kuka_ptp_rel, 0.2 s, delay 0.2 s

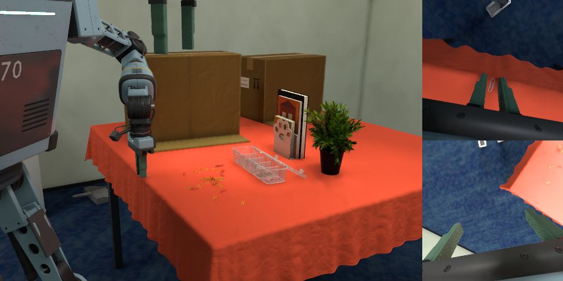R joints 116 20 -76 83 -82 109 -115, 498 -88 433, 0 0 -100, 0 100 0, 110. L joints 21 78 -59 132 41 -64 107, 199 342 16, -1 -1 -100, -71 70 -1, 20. Torso joints 482. Camera 760 -740 469, -28 92 -28, 96 29 0

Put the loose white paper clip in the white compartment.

R: PTP_REL {A1 0.00, A2 0.09, A3 0.03, A4 0.17, A5 0.04, A6 0.00, A7 0.08}
L: PTP_REL {A1 -0.11, A2 -0.10, A3 -0.06, A4 -0.40, A5 -0.13, A6 0.30, A7 -0.15}
